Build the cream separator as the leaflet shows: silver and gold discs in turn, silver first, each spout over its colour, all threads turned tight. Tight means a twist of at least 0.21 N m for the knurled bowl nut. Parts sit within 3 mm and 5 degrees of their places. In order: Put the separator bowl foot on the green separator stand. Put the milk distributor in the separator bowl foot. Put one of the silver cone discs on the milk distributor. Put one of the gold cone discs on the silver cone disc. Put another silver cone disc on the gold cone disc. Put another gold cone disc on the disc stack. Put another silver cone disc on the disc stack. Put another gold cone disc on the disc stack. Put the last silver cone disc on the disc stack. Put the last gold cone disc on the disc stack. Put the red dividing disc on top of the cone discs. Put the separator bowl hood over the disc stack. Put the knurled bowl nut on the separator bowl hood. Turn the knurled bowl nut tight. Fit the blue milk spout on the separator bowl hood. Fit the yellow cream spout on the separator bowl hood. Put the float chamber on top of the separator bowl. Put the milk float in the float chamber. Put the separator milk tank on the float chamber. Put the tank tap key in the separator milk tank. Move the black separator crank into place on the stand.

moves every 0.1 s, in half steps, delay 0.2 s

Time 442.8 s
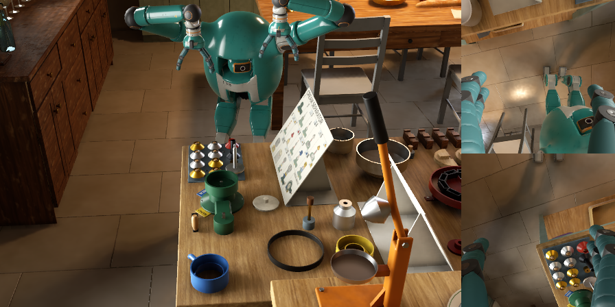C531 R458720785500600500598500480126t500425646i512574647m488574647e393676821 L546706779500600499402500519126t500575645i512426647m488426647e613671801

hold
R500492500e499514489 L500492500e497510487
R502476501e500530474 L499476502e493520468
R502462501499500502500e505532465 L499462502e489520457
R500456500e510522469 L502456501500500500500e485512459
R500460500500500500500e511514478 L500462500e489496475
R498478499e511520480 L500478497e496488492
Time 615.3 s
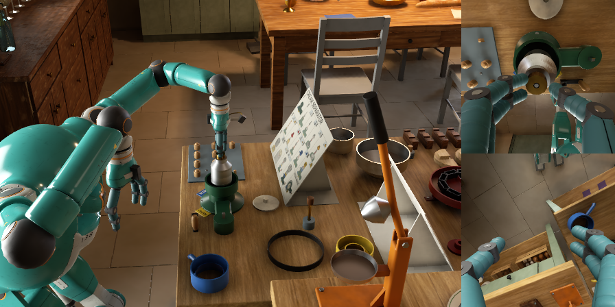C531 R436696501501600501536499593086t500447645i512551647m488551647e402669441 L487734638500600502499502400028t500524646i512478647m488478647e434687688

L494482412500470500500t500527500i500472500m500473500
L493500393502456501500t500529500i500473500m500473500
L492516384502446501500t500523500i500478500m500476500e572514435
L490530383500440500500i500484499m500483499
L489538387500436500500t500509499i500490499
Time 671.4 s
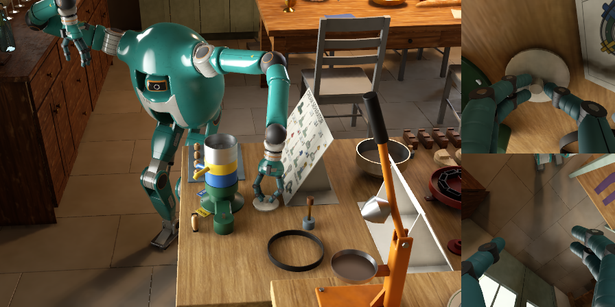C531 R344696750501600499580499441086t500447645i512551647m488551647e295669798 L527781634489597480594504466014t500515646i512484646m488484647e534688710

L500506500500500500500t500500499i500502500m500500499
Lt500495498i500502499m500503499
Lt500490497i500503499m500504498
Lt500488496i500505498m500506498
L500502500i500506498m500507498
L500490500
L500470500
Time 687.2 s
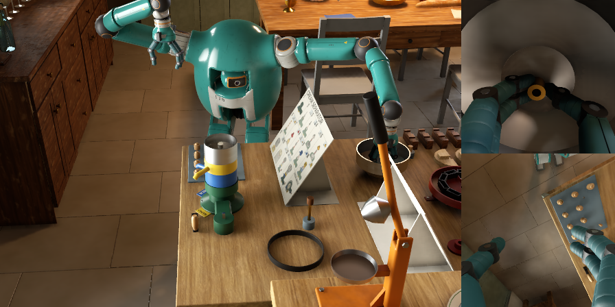C531 R434696737501600499594499465086t500447645i512551647m488551647e374669770 L638781684497600500598503519010t500515644i512488646m488488646e627689749

L478430495500504500500t500477488i500519491m500519492
L462414492500510500500t500474486i500521490m500521491
L452402492500514500500
L442394491500518500500m500520490
L437392492500520500500t500475486
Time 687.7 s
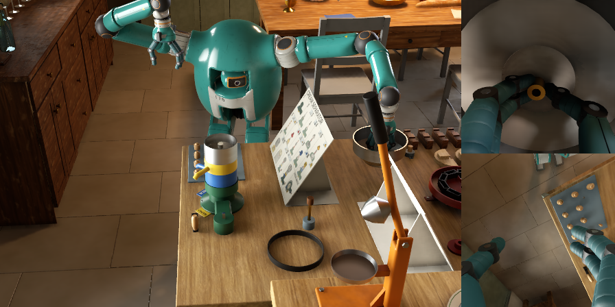C531 R434696737501600499594499465086t500447645i512551647m488551647e374669770 L633764682497600500599503514009t500514644i512488646m488488646e628684753

L431394492502522501500
L430396494502524501500
L427400497500526500500
L423402499499528502500
L418404502499528502500
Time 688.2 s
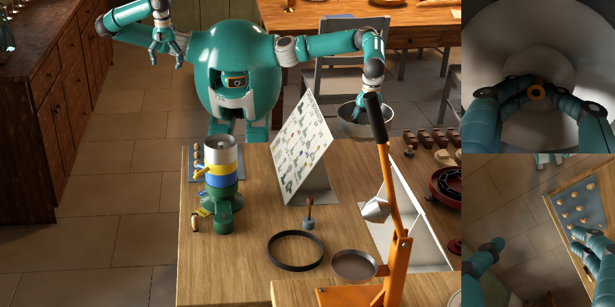C531 R434696737501600499594499465086t500447645i512551647m488551647e374669770 L615736680498600500600502494009t500514644i512488646m488488646e627681754

L414408507502528501500
L409416513502528501500e478488464
L404422516500528500500
L399432525500528500500
L394442532500526500500
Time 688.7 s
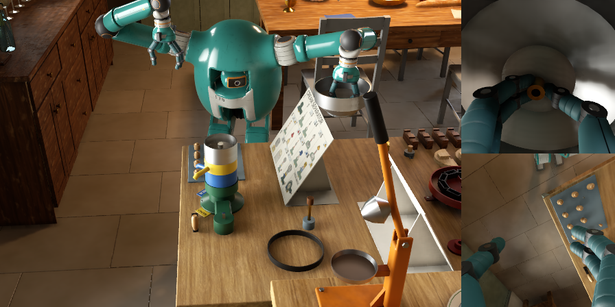C531 R434696737501600499594499465086t500447645i512551647m488551647e374669770 L592713682497600501595503469009t500514644i512488646m488488646e623679747

L391454537502526501500
L389464541502524501500
L388472542500522500500
L388478542500520500500e455480457
L390484539502516501500e451476459
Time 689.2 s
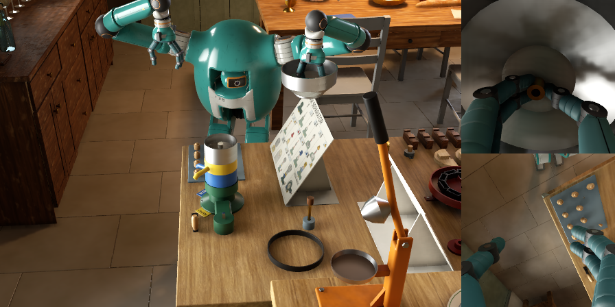C531 R434696737501600499594499465086t500447645i512551647m488551647e374669770 L566701690498600501586503449009t500514644i512488646m488488646e615676736

L395488536502512501500e448470465
L410490527502508501500e452472471
L429492520
L451492512
L472496506
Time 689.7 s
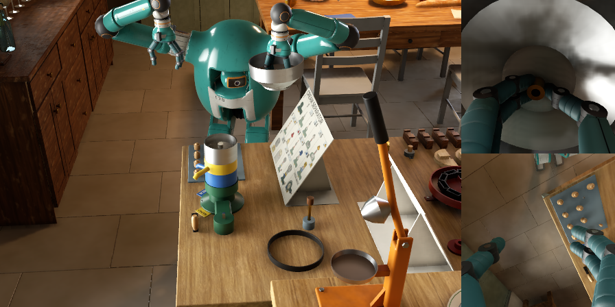C531 R434696737501600499594499465086t500447645i512551647m488551647e374669770 L536697700498600502578503437009t500514644i512488646m488488646e602669725

L487496503
hold
hold
hold
B500499500
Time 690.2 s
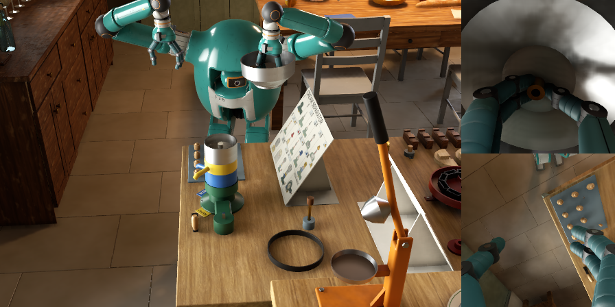C531 R434696737501600499594499465086t500447645i512551647m488551647e374669770 L531696701498600502578503438009t500514644i512488646m488488646e597667722

B500497501
B501495502
B501492502
L498498499 B502489503
B502487504
B502484505
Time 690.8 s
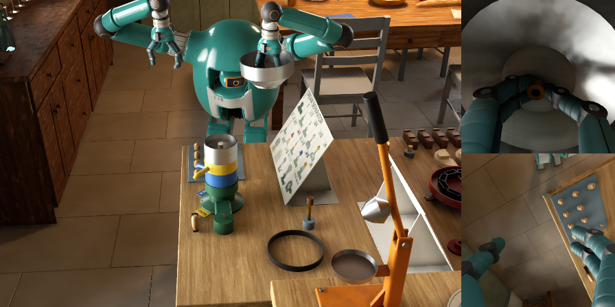C531 R432696737501600499594499465086t500447645i512551647m488551647e372669770 L530696702497600502578503438009t500514644i512488646m488488646e595667723

B503481505
B503479506
B503477506
B504475507
B504472508
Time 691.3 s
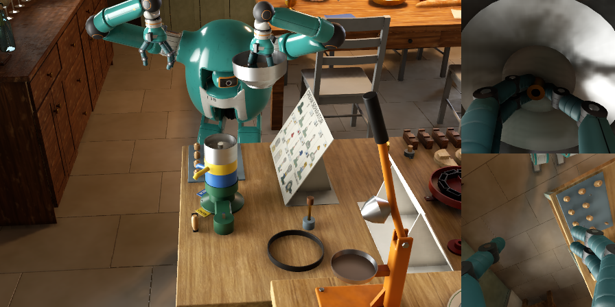C531 R426696736501600499594499467086t500447645i512551647m488551647e364669768 L523696702497600502579503439009t500514644i512488646m488488646e587667725

B504470509
B505468509
B505467509
B505466510
B505465511
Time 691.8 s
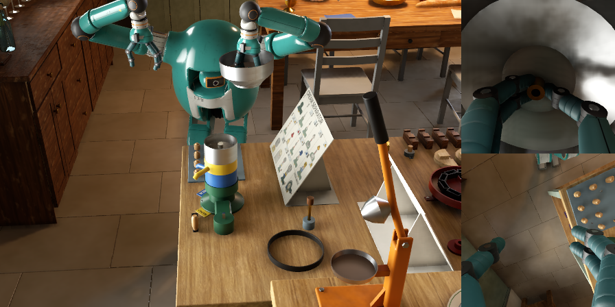C531 R412696735501600499595499470086t500447645i512551647m488551647e350669764 L510696704497600502581503442009t500514644i512488646m488488646e575667728

B506463511
B506462511
B506461511
B506460511
B506460511
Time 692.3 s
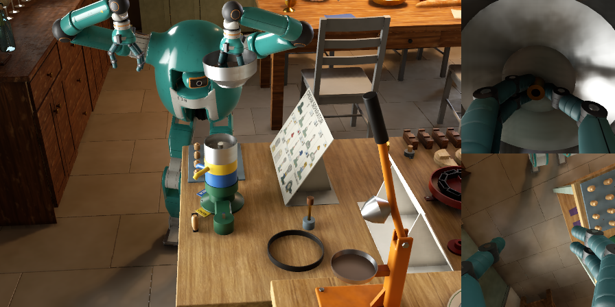C531 R395696732501600499596499473086t500447645i512551647m488551647e332669759 L495696705497600502583503445009t500514644i512488646m488488646e559667732

B506460511
B506459512
B506459512
B506460512
B506461511
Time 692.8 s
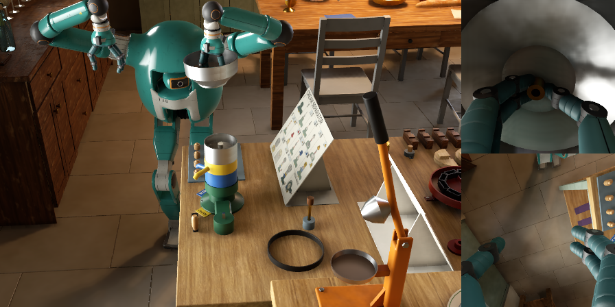C531 R377696728501600499597499478086t500447645i512551647m488551647e313669753 L478696705497600502586503448009t500514644i512488646m488488646e540667735

B506461511
B505462511
B505463511
B505464510
B505466510
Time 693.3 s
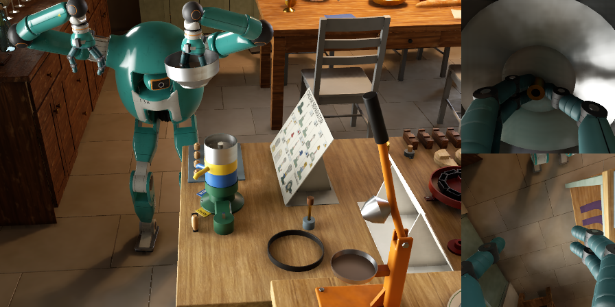C531 R359696724501600499598499482086t500447645i512551647m488551647e294669745 L461696705497600502588503452009t500514644i512488646m488488646e522667738

B505467509
B505469509
B505470509
B504472508
B503475507
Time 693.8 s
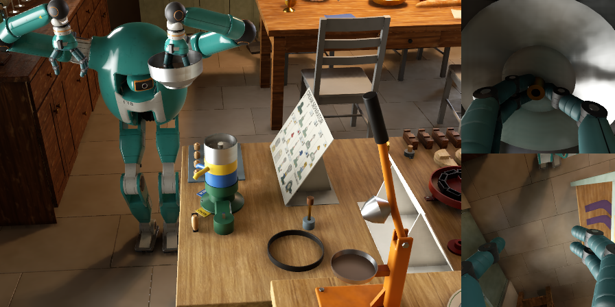C531 R344696719501600499599499485086t500447645i512551647m488551647e279669739 L447696705497600501589503455009t500514644i512488646m488488646e507667739

B503477506
B503479506
B503482505
B503485505
B502487504
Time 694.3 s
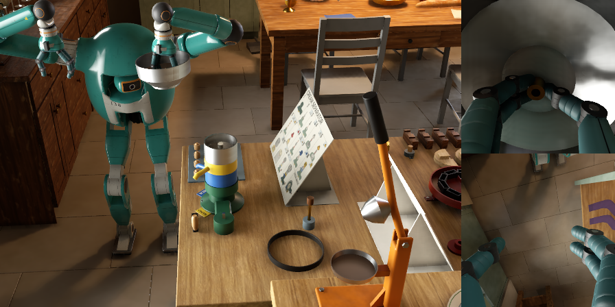C531 R334696716501600499599499488086t500447645i512551647m488551647e267669734 L436696704497600501591503458009t500514644i512488646m488488646e495667740

B501489503
B501492502
B501495501
hold
hold
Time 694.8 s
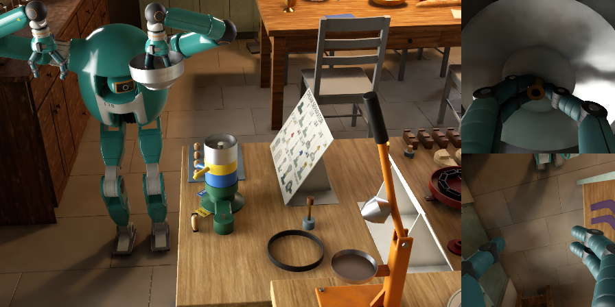C531 R328696714501600499599499489086t500447645i512551647m488551647e262669731 L431696703497600501591503459009t500514644i512488646m488488646e490667740

hold
hold
hold
hold
B505498502
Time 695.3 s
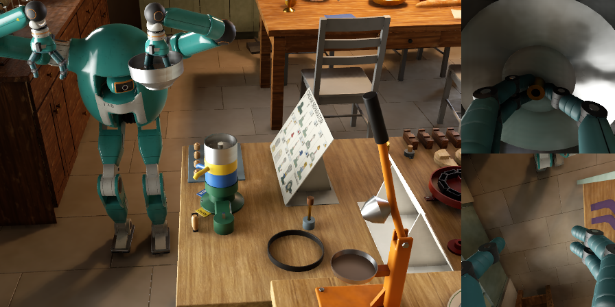C531 R328696714501600499599499489086t500447645i512551647m488551647e261669731 L431696703497600501591503459009t500514644i512488646m488488646e489667740

B514495506
B526490512
B537486517
B547482522
B554480525
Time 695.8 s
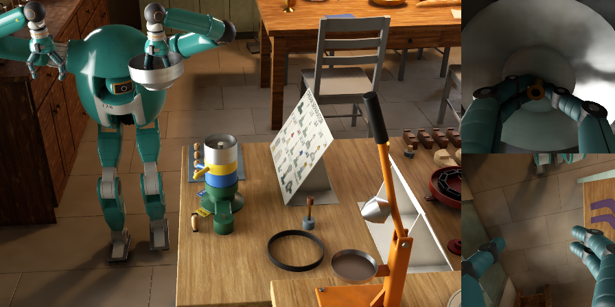C531 R328695708501600499600499491086t500447645i512551647m488551647e261669723 L431696700497600501592503461009t500514644i512488646m488488646e489667737

B559478527
B561477528
B561477528
B559479527
B553481525
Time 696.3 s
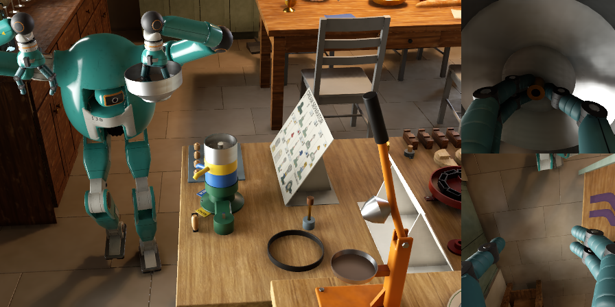C531 R329696674501600499600499500086t500447645i512551647m488551647e261669683 L432696675497600501595503469009t500514644i512488646m488488646e486667718

B546483522
B537486517
B526490512
B514494507
hold
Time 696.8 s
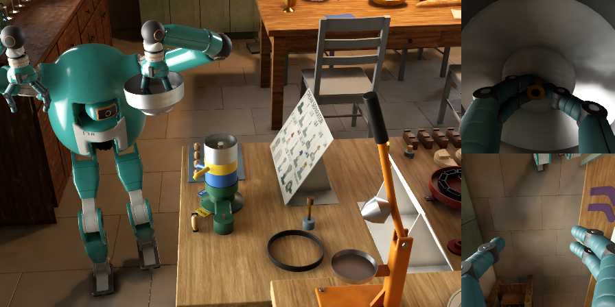C531 R333696642501600500600499509086t500447645i512551647m488551647e264669646 L436696652497600501597503478009t500514644i512488646m488488646e485667700

hold
Lt500476487i500522489m500521489
hold
hold
hold
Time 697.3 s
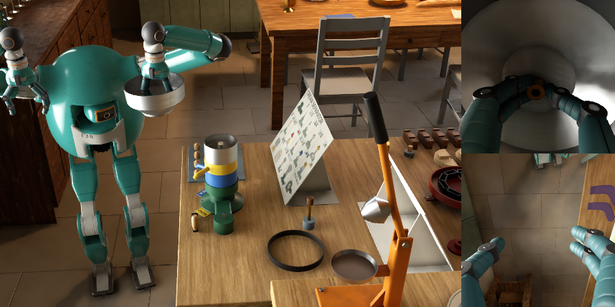C531 R333695639501600499599499510086t500447645i512551647m488551647e265669641 L436696650497600501598503479009t500514644i512488646m488488646e485667698

hold
hold
B505499505
B514496513
B526492523
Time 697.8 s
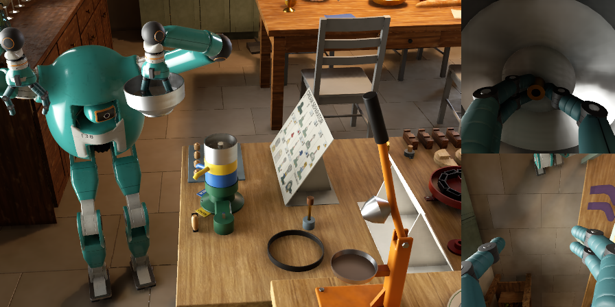C531 R333696639501600500599499510086t500447645i512551647m488551647e265669641 L436696650497600501598503479009t500514644i512488646m488488646e485667698

B537489533
B547487542
B554486549
B559485553
B563484557
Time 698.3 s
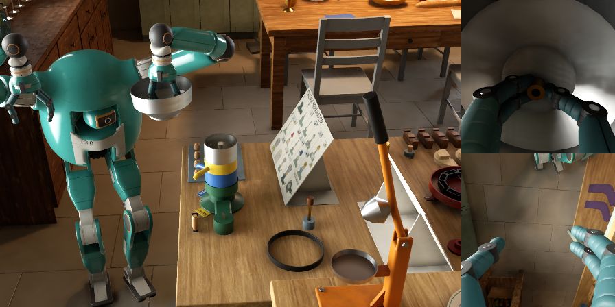C531 R343696621501600499598499520086t500447645i512551647m488551647e275669617 L444696642497600500599503488009t500514644i512488646m488488646e489667695

B565483559
B564484558
B561485555
B556486551
B549487545
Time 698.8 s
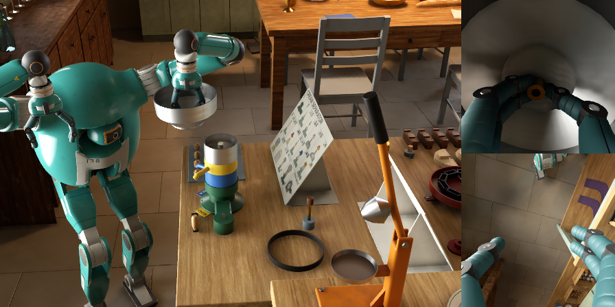C531 R370696586501600500592499540086t500447645i512551647m488551647e304669568 L465696627497600500600503509009t500514644i512488646m488488646e497667689

B540489536
B530491528
B519494518
B509497508
hold
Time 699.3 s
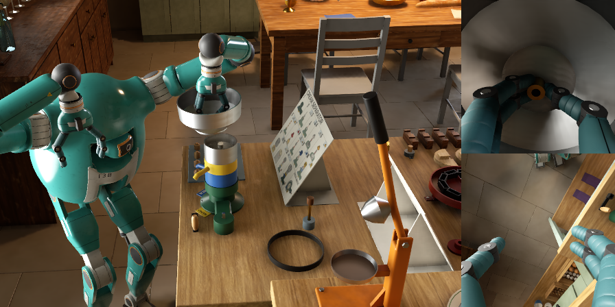C531 R395696564501600500584499553086t500447645i512551647m488551647e332669536 L482696620497600499597503525009t500514644i512488646m488488646e505667685

hold
hold
hold
hold
L502504510500502500500
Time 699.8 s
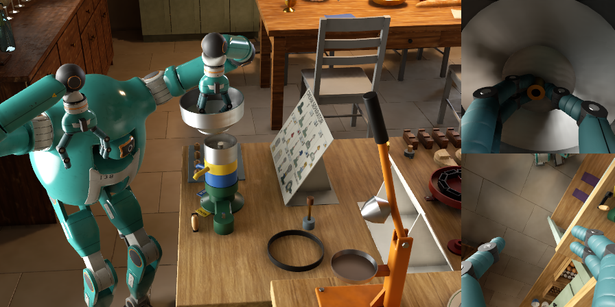C531 R397696563501600500584499555086t500447645i512551647m488551647e335669534 L483696620497600499597503526009t500514644i512488646m488488646e505667685

L505510525499506502500
L509518539497514503500
L512526549497522503500
L515534554499530504500
L515540557498534506500
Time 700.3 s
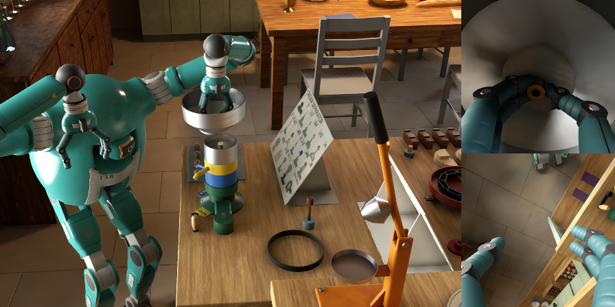C531 R397696562501600500584499555086t500447645i512551647m488551647e335669533 L485699624496600498598504521009t500514644i512488646m488488646e506669691

L513544547498530506500
L509544536499522504500
L505536519499512502500
L501526508500504500500
L500512503
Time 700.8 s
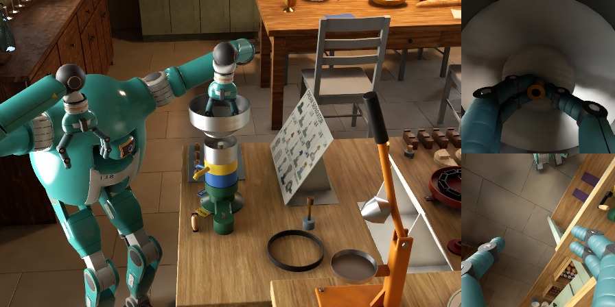C531 R397696563501600500584499555086t500447645i512551647m488551647e335669533 L488710637491600498600509495009t500514644i512488646m488488646e505675707

L500502500
hold
hold
L500500500
L500504500501500498500
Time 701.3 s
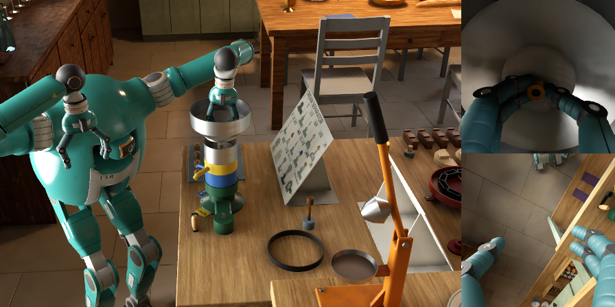C531 R397696562501600500584499555086t500447645i512551647m488551647e335669533 L488714638491600499599508493009t500514644i512488646m488488646e505676709

L500508500
L498510499501500498500
L500510500
L499510502
L499508502
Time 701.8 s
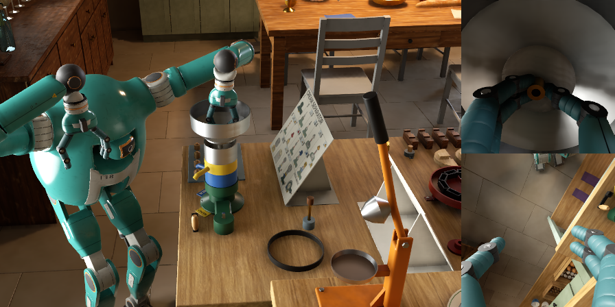C531 R397696562501600500584499555086t500447645i512551647m488551647e335669533 L488715638492600499599508493009t500514644i512488646m488488646e505677709

L500508500
L500508500
L500510500
L500510500
L500510500
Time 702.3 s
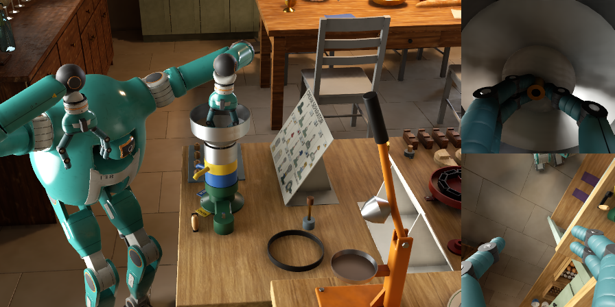C531 R397696562501600500584499555086t500447645i512551647m488551647e335669533 L488718638492600499599507493009t500514644i512488646m488488646e505677709

L500508500
L500506500
L500504500
L500498500
hold
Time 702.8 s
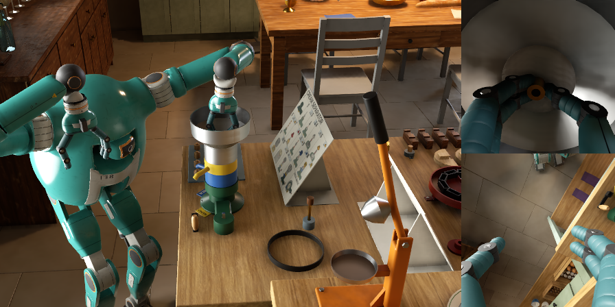C531 R397696563501600500584499555086t500447645i512551647m488551647e335669533 L488721638493600499599507493009t500514644i512488646m488488646e505678710

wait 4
L499498502t500477488i500521490m500520491
L499500502t500488495i500510496m500510496
L499498502t500501500i500500501m500500501
L500498500t500502500i500498500m500499500
L500494500t500502500i500497500m500497500
L500480500t500503499i500496499m500496499
L500462500t500509500i500490499m500489499
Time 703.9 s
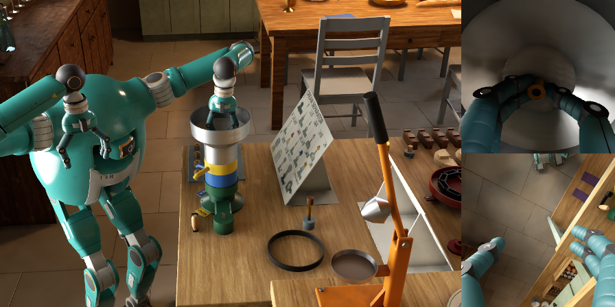C531 R397696562501600500584499555086t500447645i512551647m488551647e335669533 L488721638492600499599507493013t500517645i512487647m488487647e505678710

L500434500t500510501i500490500m500489500
L500416500t500506501
L500420500
L501440498m500499500
L515456491
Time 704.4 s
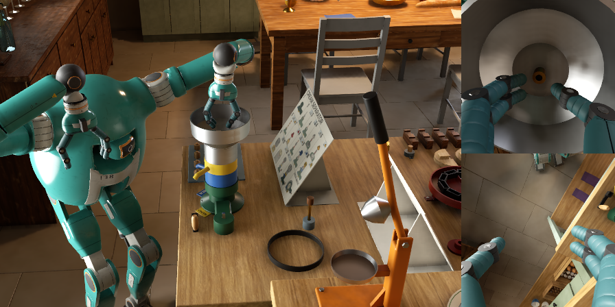C531 R397696563501600500584499555086t500447645i512551647m488551647e335669533 L488708638492600499599508493033t500526645i512476646m488476646e505675707

L531466484498498499500
L560470469496492499500
L584476455490488500500
L600492448487486497500e505502475
L609510447484482497500e505506478
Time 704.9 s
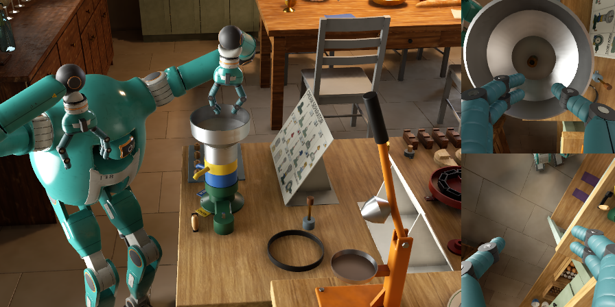C531 R397696563501600500584499555086t500447645i512551647m488551647e335669533 L495695635493600497600507496034t500526645i512475646m488475646e506673701

L609534447483478496500e507516485
L603556450481476495500e508524496
L598572454479476493500
L590584457478476492500
L583594462479474491500
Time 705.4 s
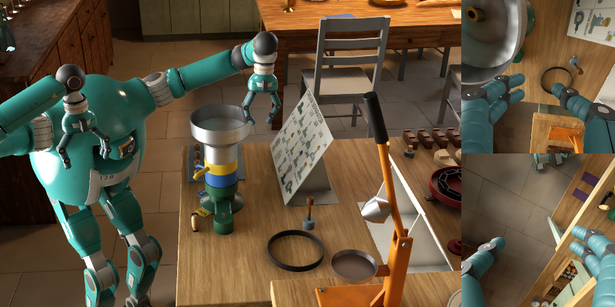C531 R397696562501600500584499555086t500447645i512551647m488551647e335669533 L522700621496598483599506512034t500526645i512475646m488475646e508676695

L579596464481474492500
L575600466482478490500
L571606468482480490500
L565608471485482493500
L560604472488484493500
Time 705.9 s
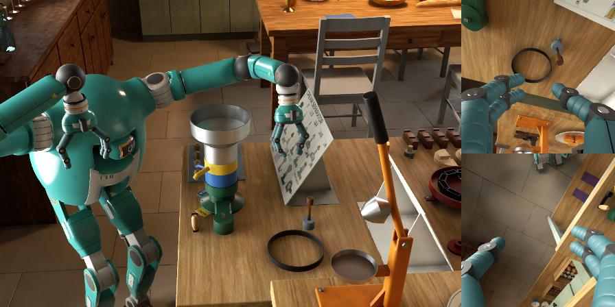C531 R397696563501600500584499555086t500447645i512551647m488551647e335669533 L542721611506595468595504531034t500526645i512475646m488475646e510686696

L548590477492490494500
L534572484
L519552492498498499500
L507534498
hold
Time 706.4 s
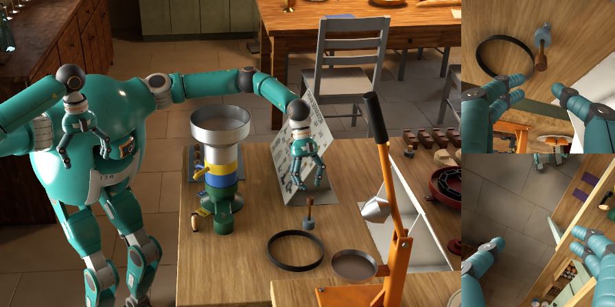C531 R397696562501600500584499555086t500447645i512551647m488551647e335669533 L559748604516590460591502542034t500526645i512475646m488475646e512696692

L500504500
L500500500
hold
L500502500t500496500i500504500m500504500
L500510500t500495500m500505500
L500520500i500505500e499498502
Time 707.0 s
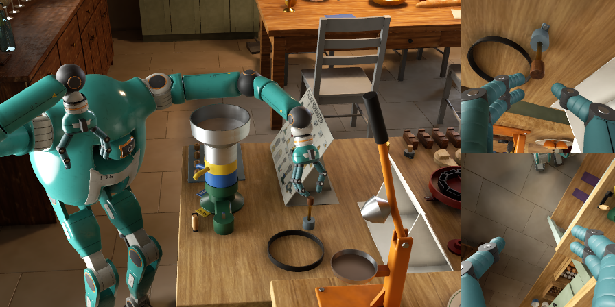C531 R397696562501600500584499555086t500447645i512551647m488551647e335669533 L560752604517590460590502542034t500526645i512475646m488475646e512698691

L499530502t500495500i500505500m500505500e501504498
L500534500t500496500i500505500m500505500
L500532500t500496500i500505500
L500520500t500496500i500505500m500505500
Lt500496500i500505500m500505500
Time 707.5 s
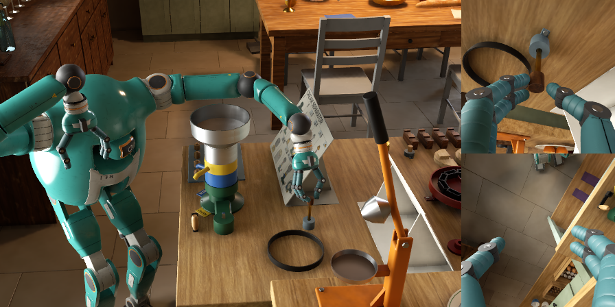C531 R397696563501600500584499555086t500447645i512551647m488551647e335669533 L560759604517590460591502542020t500519645i512482646m488482646e513700691

Lt500501500i500500501m500502500
Lt500496498i500503499m500503499
Lt500490496i500506497m500506497
Lt500486495i500509496m500509497
L500498500
L500482500i500509497m500509497
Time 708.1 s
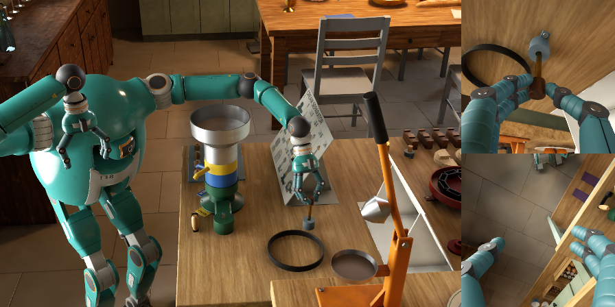C531 R397696562501600500584499555086t500447645i512551647m488551647e335669533 L560761604517590460591502542015t500517645i512485647m488485647e513701691

L500464500m500510496
L498454499
L494452501
L482444500500502500500
L466434500500504500500
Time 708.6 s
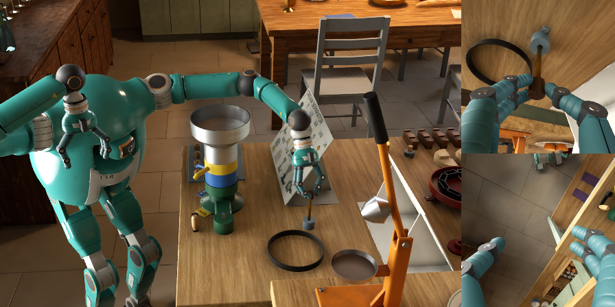C531 R397696562501600500584499555086t500447645i512551647m488551647e335669533 L559754604517590460591502542013t500516645i512485646m488485646e513698691

L448414501500508500500
L435400503500510500500
L429394504500514500500
L427394504499516502500
L425394506500516503500
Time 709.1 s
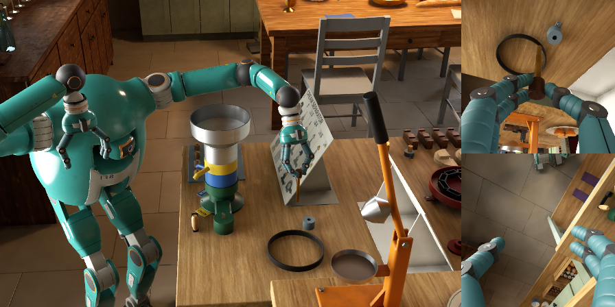C531 R397696562501600500584499555086t500447645i512551647m488551647e335669533 L547732604515590459593502537013t500516645i512485646m488485646e511690696

L424396507502516501500e491462505
L424396507500518500500e490458500
L423396509500518500500
L423398514502518501500
L422398516500518503500
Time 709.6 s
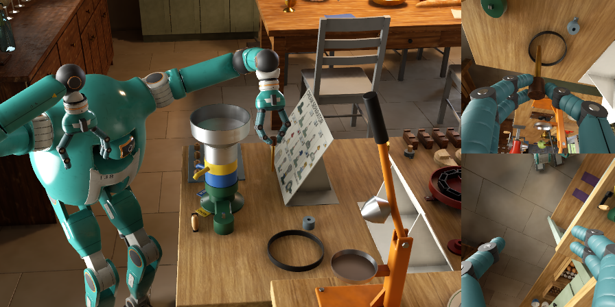C531 R397696562501600500584499555086t500447645i512551647m488551647e335669533 L527704606508590457597502522013t500516645i512485646m488485646e509680699

L421402520499518502500
L416406527500516500500
L411412533500514500500
L405424533502512501500
L406442532502510501500
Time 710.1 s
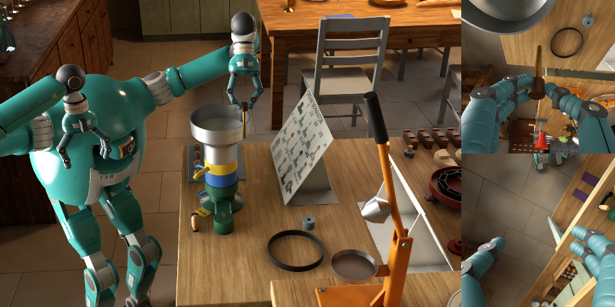C531 R397696562501600500584499555086t500447645i512551647m488551647e335669533 L505678611501590456600502507013t500516645i512485646m488485646e506671696

L410460527
L432478519500504500500
L457490511e493486502
L481498505
hold
